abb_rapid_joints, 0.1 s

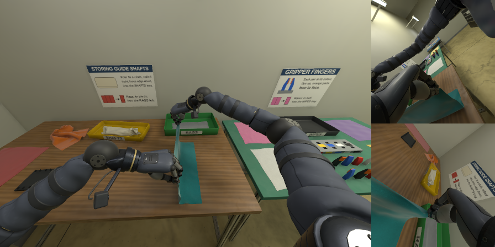R joints 83 46 -73 83 90 -55 -29, 670 -203 1012, 29 -3 -96, 52 84 13, 0, tips 14 41 125, 21 49 125, 4 51 126, -12 47 122, -28 49 109. L joints 62 27 -61 117 96 -57 -28, 359 -88 1011, -4 -42 -91, 26 87 -41, 0, tips 16 -39 126, 21 -52 126, 4 -51 127, -13 -47 122, -28 -49 110. Torso joints 654. Base. Head -22 34. Camera 132 -33 1384, 77 -31 -56, -37 -93 0
T_ROB_R: MoveAbsJ [83.3,46.4,-73.4,82.7,89.6,-54.7,-28.6], vmax, fine, tool0;
T_ROB_R: g_MoveTo 0.0;
T_ROB_R: Set_thumb [13.5,41.3,125.3];
T_ROB_R: Set_index [20.6,48.9,125.2];
T_ROB_R: Set_middle [4.1,50.6,126.4];
T_ROB_R: Set_ring [-12.1,47.2,121.7];
T_ROB_R: Set_little [-27.9,48.8,109.3];
T_ROB_L: MoveAbsJ [62.4,26.6,-60.6,117.3,96.5,-57.1,-28.4], vmax, fine, tool0;
T_ROB_L: g_MoveTo 0.0;
T_ROB_L: Set_thumb [15.7,-38.9,126.0];
T_ROB_L: Set_index [21.0,-51.7,126.0];
T_ROB_L: Set_middle [4.0,-50.9,126.9];
T_ROB_L: Set_ring [-12.6,-47.5,122.1];
T_ROB_L: Set_little [-27.7,-49.1,109.6];
Set_torso [654.2];
Set_base [0.0,0.0,0.0];
Set_head [-22.0,34.0];

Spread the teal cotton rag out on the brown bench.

T_ROB_R: MoveAbsJ [82.6,43.3,-74.8,81.2,86.7,-54.0,-26.9], vmax, fine, tool0;
T_ROB_R: g_MoveTo 0.1;
T_ROB_R: Set_thumb [16.8,58.9,119.0];
T_ROB_R: Set_index [19.8,40.3,122.0];
T_ROB_R: Set_middle [4.6,43.9,123.0];
T_ROB_R: Set_ring [-12.1,47.1,121.7];
T_ROB_R: Set_little [-27.8,48.8,109.3];
T_ROB_L: MoveAbsJ [59.2,29.9,-59.8,117.4,98.2,-57.0,-33.4], vmax, fine, tool0;
T_ROB_L: Set_thumb [16.6,-59.3,119.0];
T_ROB_L: Set_index [20.6,-40.9,122.1];
T_ROB_L: Set_middle [4.4,-44.6,123.5];
T_ROB_L: Set_ring [-12.5,-48.0,121.8];
T_ROB_L: Set_little [-27.7,-49.9,109.7];
